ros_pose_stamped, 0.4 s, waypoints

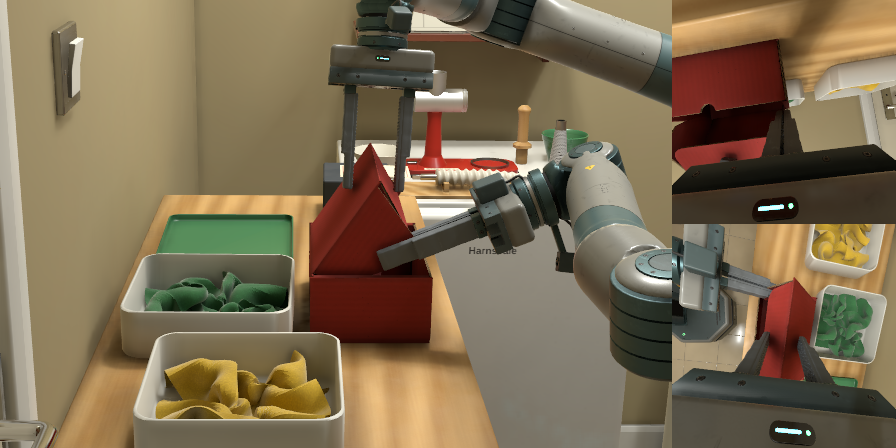R 674 -151 174, 9 25 -97, 99 -13 6, 53. L 673 -50 109, 92 -12 -38, 14 99 1, 2. Base. Camera 936 1189 544, -15 -94 -30, -99 15 1
right_pose: {position: {x: 0.6741, y: -0.1508, z: 0.1741}, orientation: {x: -0.743, y: -0.656, z: -0.116, w: 0.063}}
right_gripper: {position: 0.0526}
left_pose: {position: {x: 0.6727, y: -0.0497, z: 0.1087}, orientation: {x: 0.058, y: 0.828, z: -0.035, w: 0.556}}
left_gripper: {position: 0.0021}
base: {forward: 0.0000, left: 0.0000, turn_left: 0.000}

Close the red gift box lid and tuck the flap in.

right_pose: {position: {x: 0.6753, y: -0.1515, z: 0.1721}, orientation: {x: -0.744, y: -0.655, z: -0.116, w: 0.062}}
right_gripper: {position: 0.0523}
left_pose: {position: {x: 0.6729, y: -0.0502, z: 0.1086}, orientation: {x: 0.056, y: 0.829, z: -0.039, w: 0.555}}
left_gripper: {position: 0.0141}
base: {forward: 0.0000, left: -0.0002, turn_left: 0.000}
